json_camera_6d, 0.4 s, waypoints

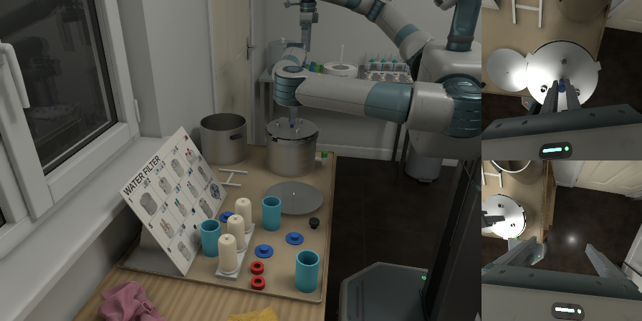R 279 -466 1636, 3 88 48, 25 -47 85, 128. L 203 -159 1486, 3 87 49, -3 -49 87, 17. Base. Camera 790, -3 -88 -48
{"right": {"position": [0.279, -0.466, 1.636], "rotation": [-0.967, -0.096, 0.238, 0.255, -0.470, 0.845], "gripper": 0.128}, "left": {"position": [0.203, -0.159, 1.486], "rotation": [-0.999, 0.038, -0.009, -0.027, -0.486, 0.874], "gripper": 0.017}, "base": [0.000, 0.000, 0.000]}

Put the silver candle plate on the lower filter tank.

{"right": {"position": [0.280, -0.467, 1.636], "rotation": [-0.967, -0.096, 0.238, 0.255, -0.471, 0.845], "gripper": 0.128}, "left": {"position": [0.202, -0.150, 1.492], "rotation": [-0.999, 0.038, -0.010, -0.027, -0.485, 0.874], "gripper": 0.000}, "base": [0.000, 0.000, 0.000]}
